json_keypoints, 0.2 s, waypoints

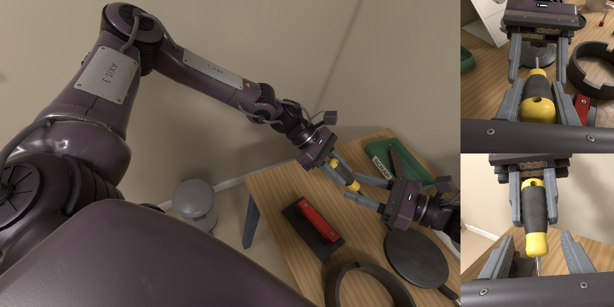R 507 -54 1020, 1 95 -30, 100 -1 1, 55. L 507 -18 1037, 0 -89 -45, -100 1 -1, 32. Base. Camera 116 44 1507, 47 35 -81, 60 -80 0
{"right": {"points": [505.5, -168.7, 1056.0, 469.5, -53.7, 1019.7, 544.8, -54.7, 1020.2]}, "left": {"points": [507.6, 89.4, 1091.5, 480.9, -17.3, 1036.7, 533.2, -17.8, 1037.3]}, "base": [0.0, 0.0, 0.000]}

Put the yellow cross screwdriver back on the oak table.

{"right": {"points": [505.5, -169.3, 1056.3, 489.6, -54.7, 1020.0, 524.9, -55.1, 1020.2]}, "left": {"points": [507.8, 89.5, 1091.4, 497.1, -17.4, 1037.0, 517.4, -17.6, 1037.2]}, "base": [-0.1, 0.1, 0.000]}
